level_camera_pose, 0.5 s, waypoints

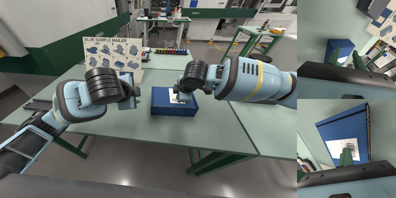R 158 368 370, 3 91 42, -6 42 -90, 0. L -52 301 309, 24 74 63, -11 -62 78, 40. Base. Head 5 46. Camera 461, 0 72 69, 100 0 0
R540592343503591542494542410000 L487575327524574563489438578040 B500500500 E500500

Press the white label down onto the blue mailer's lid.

R539593337
